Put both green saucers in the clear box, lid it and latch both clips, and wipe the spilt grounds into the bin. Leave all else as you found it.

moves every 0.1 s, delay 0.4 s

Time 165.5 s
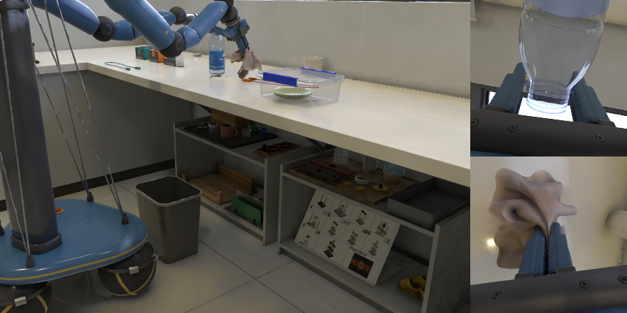C519 R513558746539587531567450555009e443543673 L486542786579534551446500584055e372532716

L500496500
L499492500
L497486503
L493484507
L487488515
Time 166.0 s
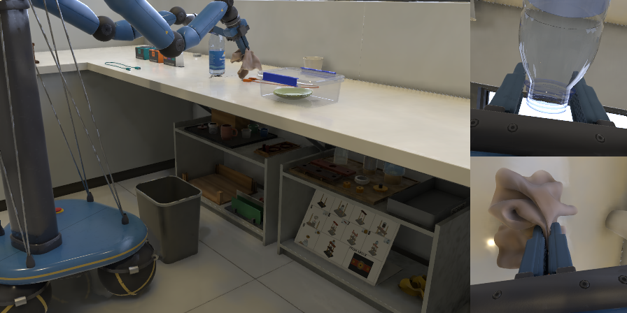C519 R513558746539587531567450555009e443543673 L486542786579535551446500584055e372532716

L481494523
R499499500 L478498527
L478499527
L478499526
L478498525
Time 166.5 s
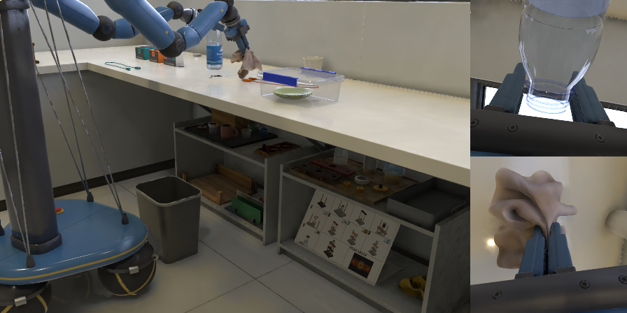C519 R513558746539587531567450555009e443543673 L480536794579534551446500584055e369532719

L479498525
L479499525
L481501522
L485504517
L492508509
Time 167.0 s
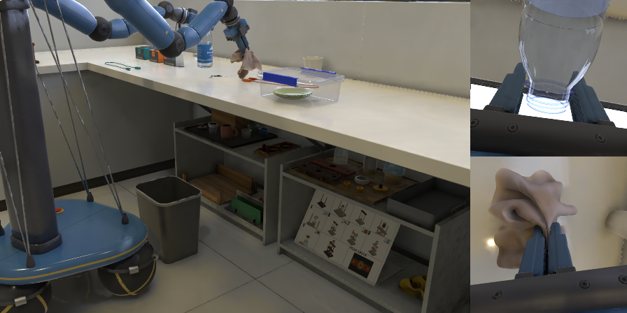C519 R512558746539587531567450555009e443543673 L468536809579534551446500584055e363533726

L497511503
L500509499
L500504499
hold
hold
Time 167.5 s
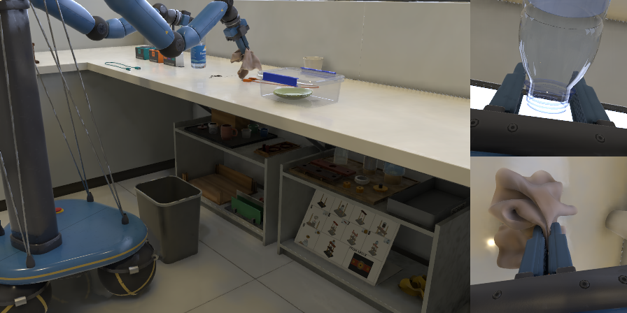C519 R512558746539587531567450555009e443543673 L462540816579534551446500584055e360533730

hold
hold
hold
R499500509501502500500
R499501520
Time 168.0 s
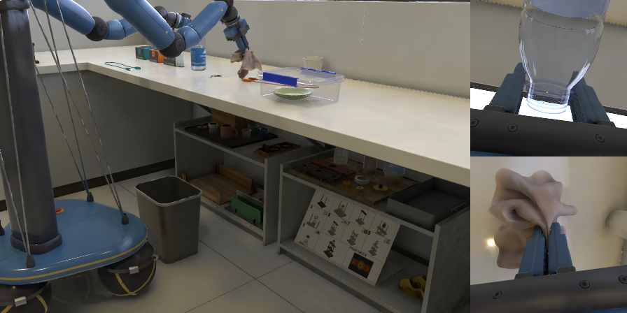C519 R512558746539587531567450555009e443543673 L463542815579534551446500584055e360533730

R498503534501503498500
R497504545502504497500
R495504551503505498500
R496504551503505498500
R497507544503504497500
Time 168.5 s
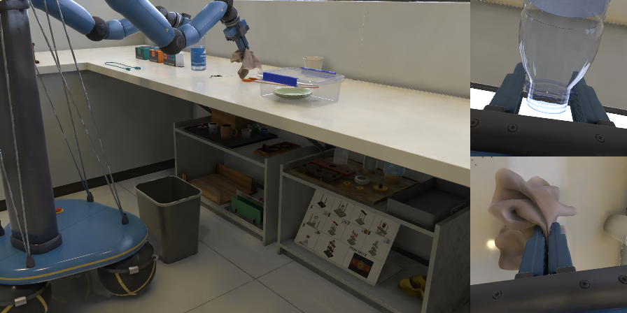C519 R512559755541586531568449552009e443538678 L463542815579534551446500584055e360533730

R497512534503503496500
R497520519503502496500
R496526507504501496500
R497531500504500495500
R498531499504500495500
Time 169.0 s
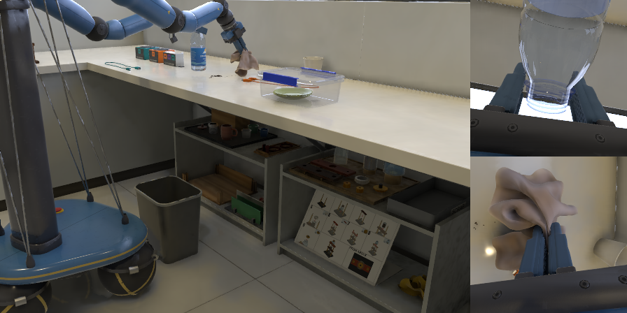C519 R510564780547583531569444545009e442519693 L463542815579534551446500584055e360533730

R497530498503500496500
R495527497502500496500
R488518493501500499500
R481507489499499503500
R477505486496498505500
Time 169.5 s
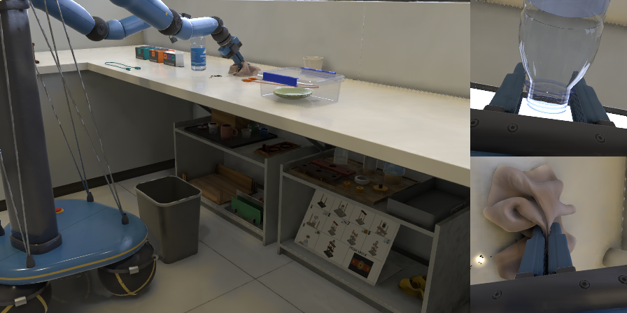C519 R509580781554577535564436542009e438526691 L463542815579534551446500584055e360533730

R476505485495498506500
R476505485495499507500
R476505485495499507500
R476506484495498507500
R476506484495498507500
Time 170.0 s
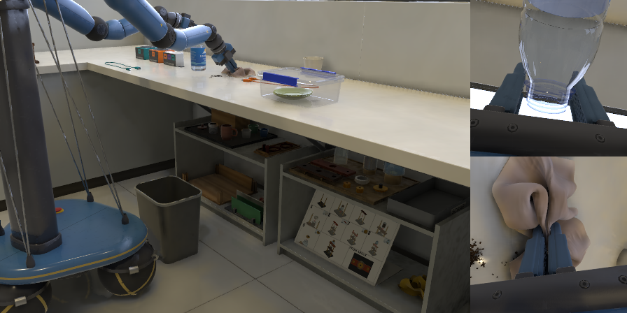C519 R499584776550579534565439545008e432538685 L462542815579534551446500584055e360533730

R476506484495498507500
R476506484495498506500
R477506483496499505500
R477506482496499505500
R478506482
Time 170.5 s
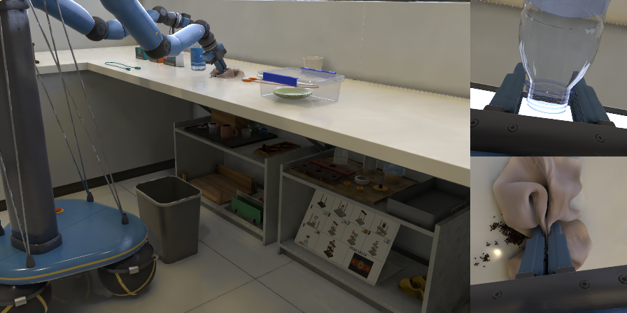C519 R487584768541586530570449551008e428546679 L462542815579534551446500584055e360533730

R479506482
R480506481498499502500
R480506480
R480506480
R480506481497499502500
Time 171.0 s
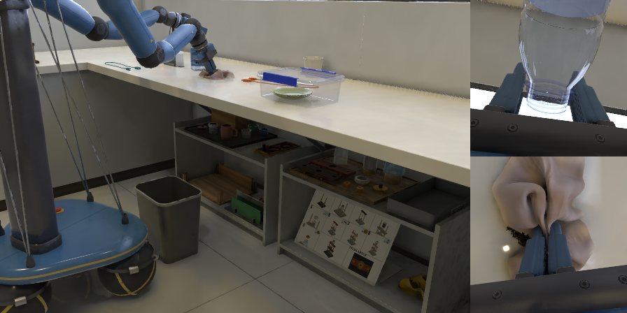C519 R475584759537588529571453553008e422554672 L462542815579534551446500584055e360533730

R480506481
R480506481
R480506481498499502500
R480505481
R480506480
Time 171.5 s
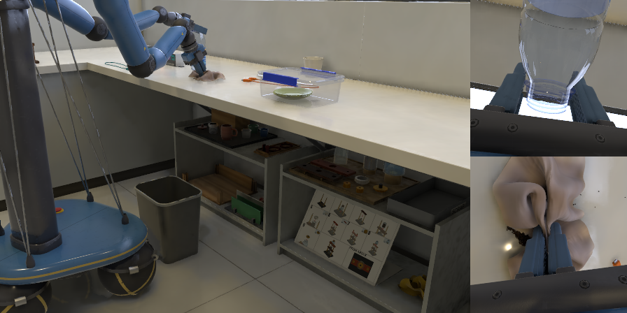C519 R465584750536589529570454555008e416561663 L462541815579534551446500584055e360533730

R480506481498499502500
R480506481
R480506480497499502500
R480505481
R480506481
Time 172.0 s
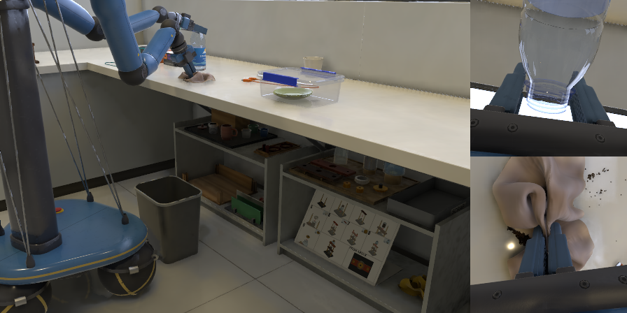C519 R455584740536589530569453555008e410566654 L462541815579534551446500584055e360533730

R480506481
R480505481
R480506482
R480506483
R479506482
